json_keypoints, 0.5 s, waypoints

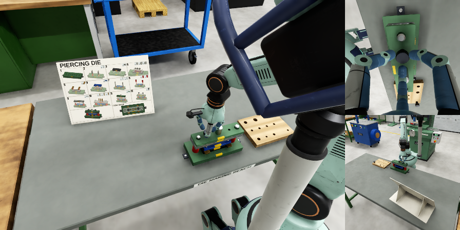R 292 142 157, 1 0 -100, 83 -55 1, 30, tips 0 -24 147, 20 11 146, -20 11 147. Base. Camera -116 460 759, 64 -25 -73, -34 -94 3
{"arm": {"points": [290.5, 141.9, 276.7, 270.9, 156.2, 156.5, 312.8, 128.5, 156.8], "thumb": [0.0, -23.7, 146.8], "index": [19.6, 11.2, 146.3], "middle": [-19.9, 11.4, 146.5]}, "base": [0.0, 0.0, 0.000]}

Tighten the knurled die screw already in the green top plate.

{"arm": {"points": [290.7, 142.1, 276.9, 270.2, 129.4, 156.7, 313.3, 155.3, 157.1], "thumb": [0.0, -23.3, 146.9], "index": [19.2, 11.2, 146.3], "middle": [-19.3, 11.0, 146.4]}}
